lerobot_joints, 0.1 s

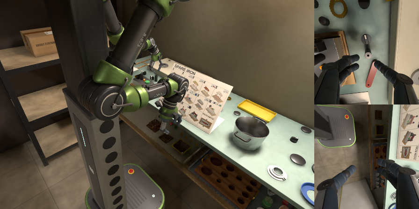R joints -3 -48 130 0 -104 1, 162 -217 164, 31 1 -95, 95 4 31, 49, tips 0 -34 146, 12 32 147, -12 32 147. L joints 20 18 63 27 -49 136, 606 375 104, 0 0 -100, 98 -20 0, 34, tips 0 26 145, 12 -25 147, -12 -25 146. Torso joints 839. Base. Camera -364 -641 775, 57 58 -59, 73 -68 4
{"right_j1.pos": -3.0, "right_j2.pos": -48.3, "right_j3.pos": 130.3, "right_j4.pos": 0.2, "right_j5.pos": -104.1, "right_j6.pos": 0.8, "right_grip.pos": 39, "right_thumb_x.pos": 0.0, "right_thumb_y.pos": -33.9, "right_thumb_z.pos": 145.8, "right_index_x.pos": 11.5, "right_index_y.pos": 32.4, "right_index_z.pos": 146.7, "right_middle_x.pos": -11.5, "right_middle_y.pos": 32.4, "right_middle_z.pos": 146.7, "left_j1.pos": 20.3, "left_j2.pos": 18.3, "left_j3.pos": 63.0, "left_j4.pos": 26.8, "left_j5.pos": -49.2, "left_j6.pos": 136.5, "left_grip.pos": 27, "left_thumb_x.pos": 0.0, "left_thumb_y.pos": 26.3, "left_thumb_z.pos": 145.2, "left_index_x.pos": 11.5, "left_index_y.pos": -24.9, "left_index_z.pos": 146.5, "left_middle_x.pos": -11.5, "left_middle_y.pos": -24.7, "left_middle_z.pos": 146.4, "t1.pos": 838.6, "forward.pos": 0.0, "left.pos": 0.0, "turn_left.pos": 0.0}

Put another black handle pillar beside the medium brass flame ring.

{"right_j1.pos": -3.1, "right_j2.pos": -48.2, "right_j3.pos": 130.3, "right_j4.pos": 0.2, "right_j5.pos": -104.2, "right_j6.pos": 0.8, "right_grip.pos": 39, "right_thumb_x.pos": 0.0, "right_thumb_y.pos": -34.2, "right_thumb_z.pos": 145.9, "right_index_x.pos": 11.5, "right_index_y.pos": 32.8, "right_index_z.pos": 146.7, "right_middle_x.pos": -11.5, "right_middle_y.pos": 32.8, "right_middle_z.pos": 146.7, "left_j1.pos": 23.2, "left_j2.pos": 12.6, "left_j3.pos": 79.3, "left_j4.pos": 29.4, "left_j5.pos": -64.0, "left_j6.pos": 130.5, "left_grip.pos": 27, "left_thumb_x.pos": 0.0, "left_thumb_y.pos": 26.4, "left_thumb_z.pos": 145.1, "left_index_x.pos": 11.5, "left_index_y.pos": -25.0, "left_index_z.pos": 146.5, "left_middle_x.pos": -11.5, "left_middle_y.pos": -24.8, "left_middle_z.pos": 146.3, "t1.pos": 838.6, "forward.pos": 0.0, "left.pos": 0.0, "turn_left.pos": 0.0}
